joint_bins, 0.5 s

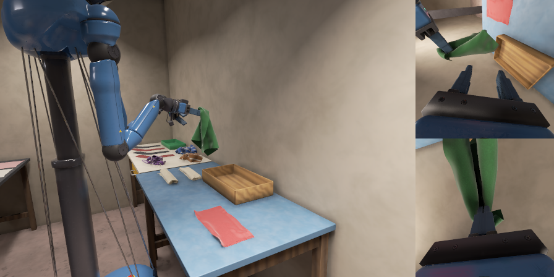R joints -38 -6 136 -39 -68 30, 503 -53 464, 95 0 -31, 0 100 0, 2. L joints 18 2 128 61 -102 16, 471 141 424, 40 -77 -50, 14 59 -79, 55. Torso joints 837. Base. Camera 92 -1197 541, 36 92 -17, 93 -37 -4

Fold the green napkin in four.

128 128 128 128 128 128 8 127 142 115 173 140 188 158 128 128 128 128
